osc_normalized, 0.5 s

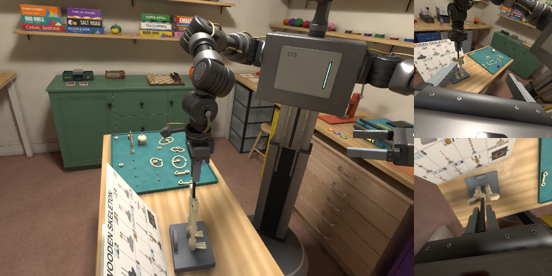R 646 -188 300, 0 0 -100, -77 -63 0, 15. L 526 183 467, -13 -95 -28, -99 13 0, 110. Base. Camera 1179 77 726, -81 -36 -45, -44 89 8

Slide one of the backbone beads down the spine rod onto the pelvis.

[-0.012, -0.026, 0.568, 0.000, 0.000, 0.000, 0.72, 0.000, 0.000, 0.000, 0.000, 0.000, 0.000, -1.00, 0.000, 0.000, 0.000]
